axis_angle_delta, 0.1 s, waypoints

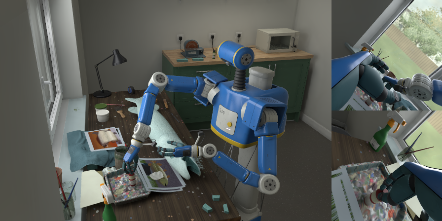R 689 -66 109, 0 0 -100, 95 33 0, 9, tips 15 31 124, 21 52 125, 4 58 126. L 542 25 267, 42 -91 -2, -91 -42 -3, 68, tips 15 -5 124, 21 -88 125, 4 -88 125. Base. Camera 1214 1187 1072, -46 -79 -41, -86 50 0

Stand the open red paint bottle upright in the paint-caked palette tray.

right position: 0.0 0.0 0.8; rotation: -0.08 -1.00 0.00 0.1; gripper: 1.7; thumb: 0.0 -0.5 0.0; index: 0.0 0.5 0.0; middle: 0.1 0.5 0.0
left position: 0.0 0.1 0.0; rotation: 0.38 0.29 -0.88 0.3; gripper: 6.7; thumb: 0.0 0.0 0.0; index: 0.0 0.0 0.0; middle: 0.0 0.0 0.0
base: 0.0 0.0 0.0
